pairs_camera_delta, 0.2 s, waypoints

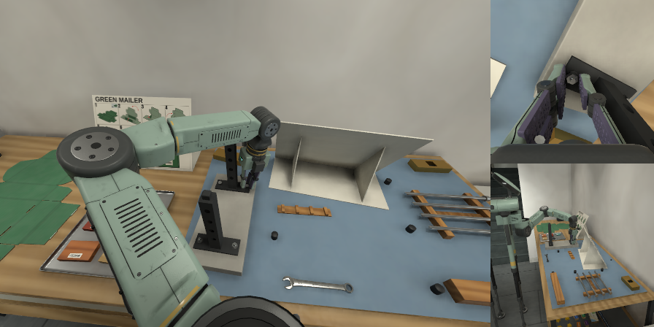R 6 68 668, -18 73 66, -92 12 -38, 17. Base. Camera 558, 0 -75 -66

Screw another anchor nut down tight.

rotation rx=+0.0 ry=-0.1 rz=-0.1 grip=-5 | base forward=+0 left=+0 turn_left=+0.0
